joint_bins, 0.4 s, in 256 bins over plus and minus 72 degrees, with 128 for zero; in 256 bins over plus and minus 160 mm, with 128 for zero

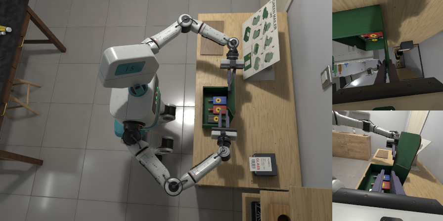R joints 80 48 -88 88 -28 50 101, 510 -36 165, 0 94 -34, 100 -1 -1, 24. L joints 83 48 -91 73 -20 64 91, 549 105 170, 0 -95 -31, 100 0 -1, 9. Torso joints 294. Base. Camera 391 -502 1606, -13 30 -94, 99 8 -11

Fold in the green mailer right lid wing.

126 132 129 135 125 122 123 49 126 134 130 139 125 120 119 0 128 128 128 128
